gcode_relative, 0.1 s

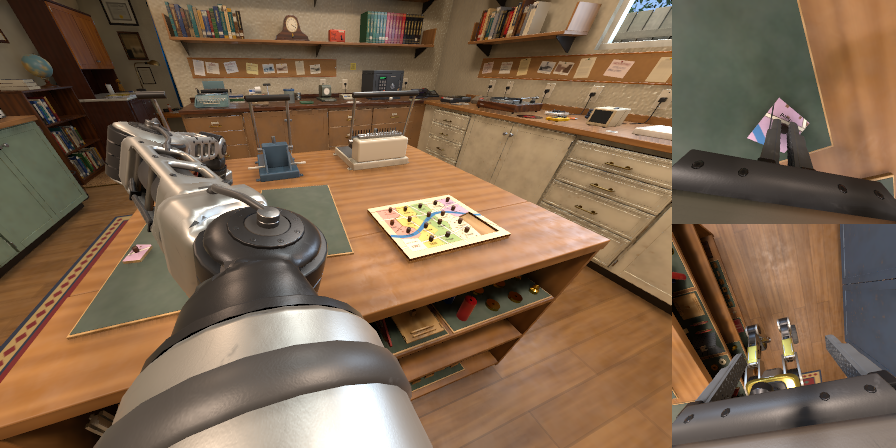R 305 -153 331, 0 0 -100, 0 -100 0, 110. L -108 788 34, -22 13 -97, 50 87 0, 10. Base. Head 72 35. Camera 67 84 404, 25 78 -57, 95 -31 0

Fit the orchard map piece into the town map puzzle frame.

T2 G91 G1 X1.0 Y-0.7 Z6.3 A0.0 B0.0 C0.5 S0.2
